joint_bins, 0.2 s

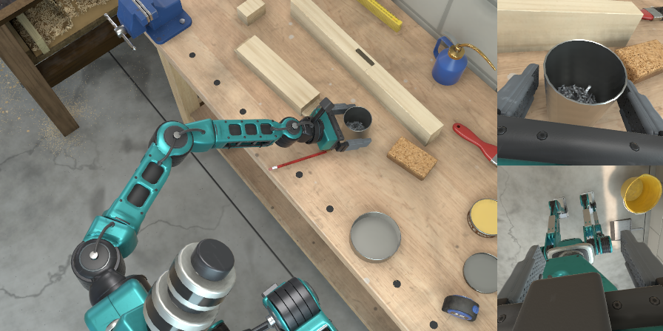R joints 134 34 -87 117 -45 97 -93, 269 -92 324, 0 0 -100, 0 -100 0, 94. L joints 81 33 -110 57 -1 -4 -79, 742 218 47, 86 -32 -41, -34 -94 1, 94. Torso joints 211. Camera 172 -197 1364, 20 35 -92, 79 -61 -6

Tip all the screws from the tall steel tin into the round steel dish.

128 128 128 128 128 128 128 255 124 122 131 117 127 133 128 146 128
